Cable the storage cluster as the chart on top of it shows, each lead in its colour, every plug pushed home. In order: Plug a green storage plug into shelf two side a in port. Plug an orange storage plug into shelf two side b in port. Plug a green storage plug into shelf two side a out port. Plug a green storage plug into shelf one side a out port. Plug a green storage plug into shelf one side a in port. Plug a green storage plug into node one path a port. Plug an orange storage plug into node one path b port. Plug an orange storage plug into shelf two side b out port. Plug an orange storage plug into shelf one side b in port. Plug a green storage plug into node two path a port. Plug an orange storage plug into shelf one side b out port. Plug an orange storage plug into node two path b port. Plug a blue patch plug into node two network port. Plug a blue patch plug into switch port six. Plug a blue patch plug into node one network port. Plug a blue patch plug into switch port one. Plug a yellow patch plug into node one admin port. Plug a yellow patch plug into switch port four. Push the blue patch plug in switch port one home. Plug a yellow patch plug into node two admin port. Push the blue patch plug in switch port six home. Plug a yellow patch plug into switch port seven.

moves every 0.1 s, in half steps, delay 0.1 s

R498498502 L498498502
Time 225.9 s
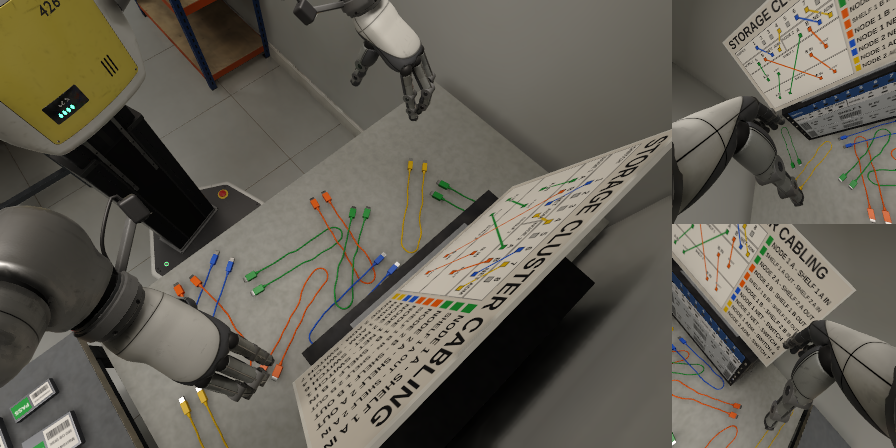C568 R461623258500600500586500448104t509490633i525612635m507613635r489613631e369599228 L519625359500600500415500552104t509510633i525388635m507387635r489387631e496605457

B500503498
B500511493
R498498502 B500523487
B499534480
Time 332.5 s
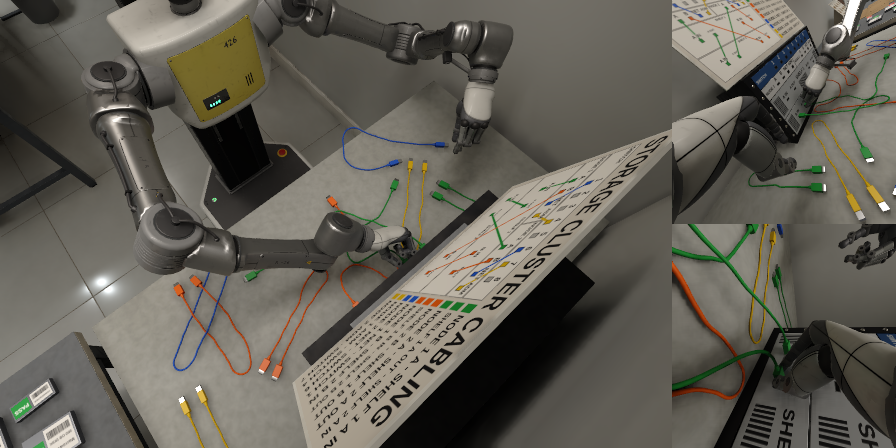C568 R542723313552568448575493565004t516536635i518564637m507549568r489547560e422651304 L574692382492597476511525596014t515471634i516427635m507453580r489456571e550702479

hold
hold
Rt500500499i500500499
Rt500498499i500503499
Rt499495499i499506499m500499503r500498503
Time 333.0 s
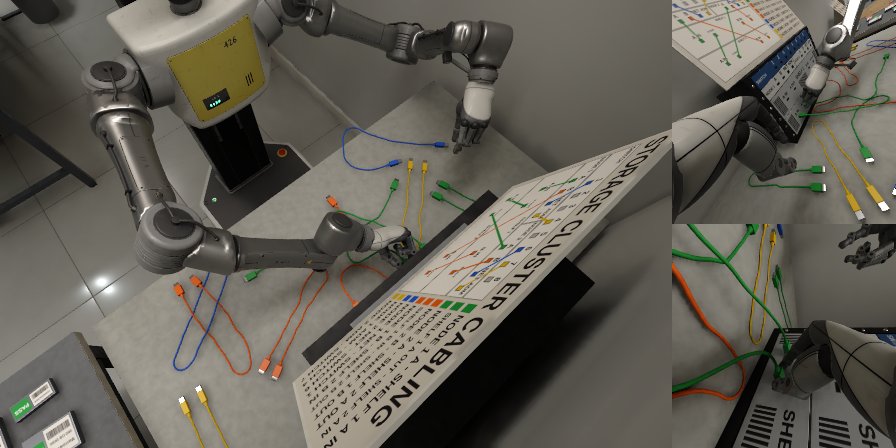C568 R542723313552568448575493565008t516534635i517566637m507549568r489547560e422651304 L573692382492597476511525596014t515471634i516427635m507453580r489456571e550702479

Rt499495499i498506499m500497505r500499505
Rt500498500i499503500m500499508r500499506
R496496502t500501500i500499500m500500505r500499506
R486488512m500500503r500499505e498482500
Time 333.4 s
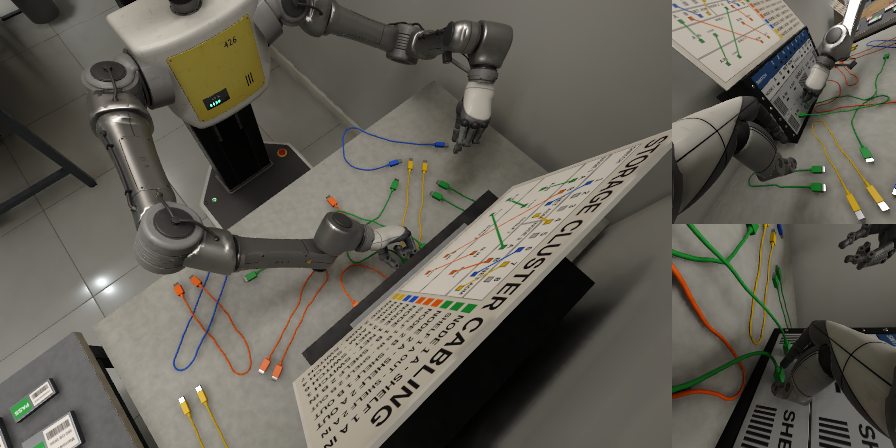C568 R542723313552568448575493565014t515529634i516572635m507546573r489546565e422651304 L573692382492597476511525596014t515471634i516427635m507453580r489456571e550702479

R472476524m500500502r500498504e492464498
R456464535502500502500t500501500m500500502r500499503e488448498
R443454539506502504500m500500502r500499502e476434496
R420446533520504510500m500500502e454420493
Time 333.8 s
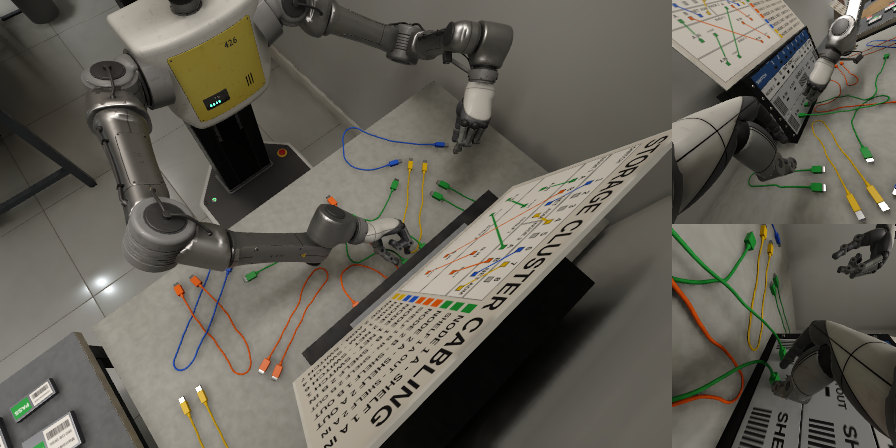C568 R537719317551568448575493565012t515531634i517570636m507546576r489544570e419643303 L574692382492597476511525596014t515471634i516427635m507453580r489456571e550702479

R402440521532508516500m500500502
R390436514538508519500m500500502
R386436512542508521500m500501502
R386436510542506519500
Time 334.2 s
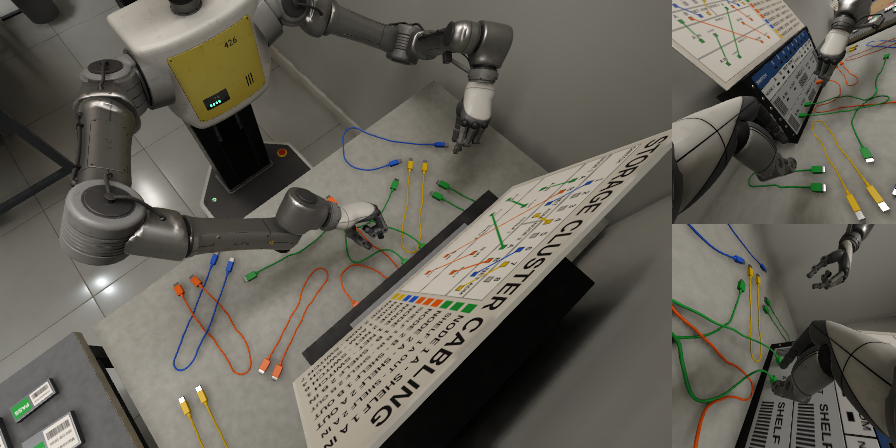C568 R517707324542582461579487560011t515531634i517570636m507546578r489544571e405625302 L573692382492597476511525596014t515471634i516427635m507453580r489456571e550702479

R386438510542506517500
R384440510544506517500
R386440510544504517500
R394444510540504515500
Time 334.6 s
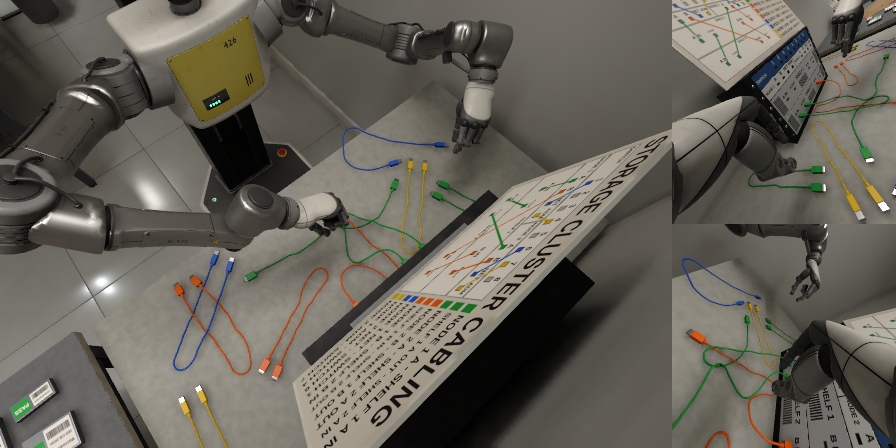C568 R492695327530595487584480551011t515531634i517570636m507547580r489544571e381612302 L573692382492597476511525596014t515471634i516427635m507453580r489456571e550702479

R408452509536502511500
R432466507528502508500
R454478503518500506500
R476488500510500506500
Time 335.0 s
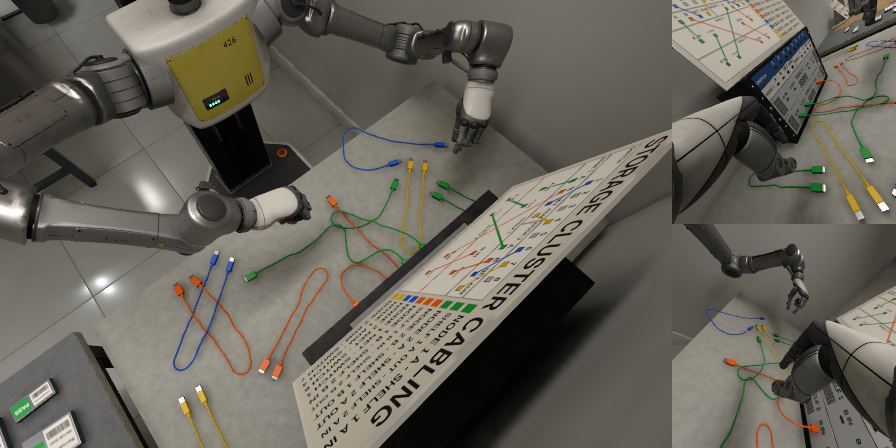C568 R473685330523597511587474543011t515531634i517570636m507547580r489544571e363605307 L573692382492597476511525596014t515471634i516427635m507453580r489456571e550702479

hold
hold
hold
hold
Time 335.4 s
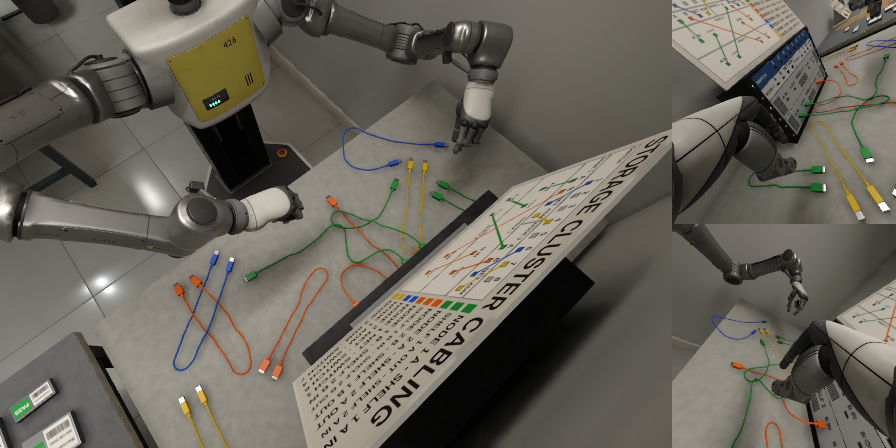C568 R470684330520597516587475542011t515531634i517570636m507547580r489544571e361604308 L573692382492597476511525596014t515471634i516427635m507453580r489456571e550702479

R496490500e502498496 L498488502e500494494
R498476500e502484496 L498474502e500478494
R498460502e502468498 L496460500e500464496
R498450502e502456502 L496450500e504454494
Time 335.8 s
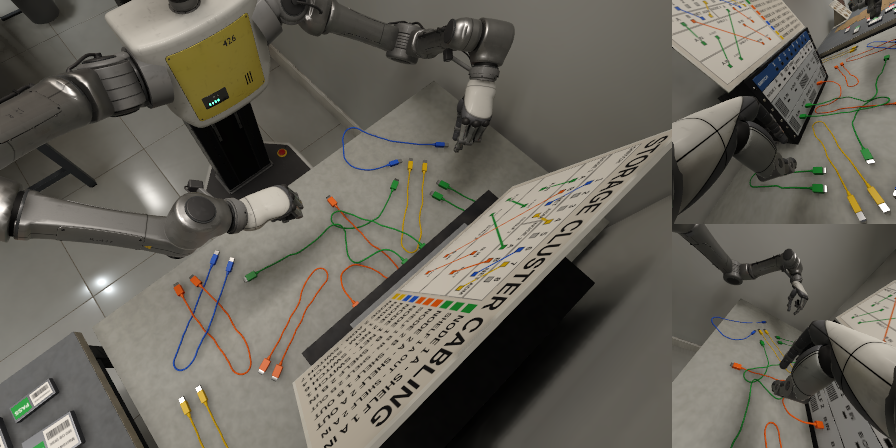C568 R470681330520597516587475542011t515531634i517570636m507547580r489544571e360602308 L574689382492597476511525596014t515471634i516427635m507453580r489456571e550700478

R496450502e502456502 L498450502e504456494
R498458502e504460500 L498456502e502460496
R498462500e504464498 L498462500e500462496
R498460500e504464498 L498460500e500460496
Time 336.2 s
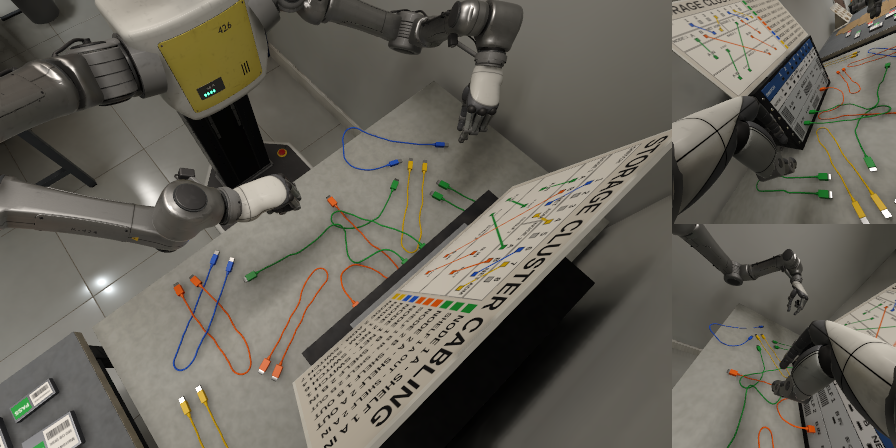C568 R470671330520597516587475542011t515531634i517570636m507547580r489544571e360593308 L573679382492597476511525596014t515471634i516427635m507453580r489456571e550690478

R498460500e504462498 L498460502e500460496
R498460502e504462498 L498460502e500462498
R498462502e504464498 L498462502e500462496
R498470502e506470494 L498468500e498466498
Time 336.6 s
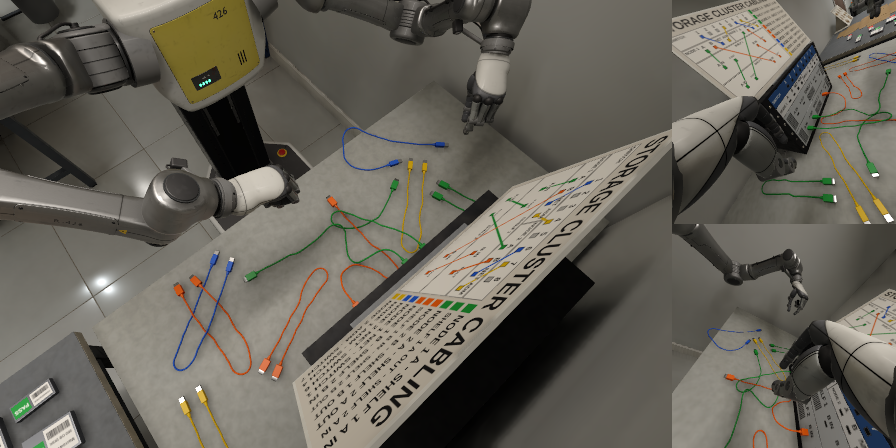C568 R470663330520597516587475542011t515531634i517570636m507547580r489544571e360584308 L573671382492597476511525596014t515471634i516427635m507453580r489456571e550682478

R498484500e506482492 L498482500e496480498
hold
hold
hold
